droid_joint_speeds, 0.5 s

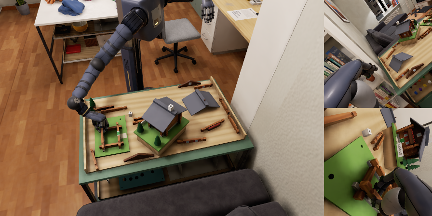R joints -38 34 77 64 90 -84 -126, 104 -722 66, 30 -35 -89, 80 60 3, 7, tips 16 35 124, 23 57 125, 7 58 125, -10 43 55, -22 42 51. L joints 30 66 -6 135 99 -71 -6, 389 190 379, 13 -22 -97, -48 84 -26, 96, tips 15 12 123, 21 -106 124, 4 -106 125, -13 -107 122, -28 -104 102. Torso joints 718. Base. Camera 761 -1304 1144, -28 61 -74, 91 42 -1

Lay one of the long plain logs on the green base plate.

[0.03, 0.00, -0.03, -0.06, -0.01, 0.02, -0.05, 1.00, 0.000, 0.000, 0.000, 0.000, 0.000, 0.000, 0.000, 0.000, 0.000, 0.000, 0.000, 0.000, 0.000, 0.000, 0.000, 0.00, 0.00, 0.00, 0.00, 0.00, 0.00, 0.00, 0.00, 0.000, 0.000, 0.000, 0.000, 0.000, 0.000, 0.000, 0.000, 0.000, 0.000, 0.000, 0.000, 0.000, 0.000, 0.000, 0.000, 0.000, 0.000, 0.000]
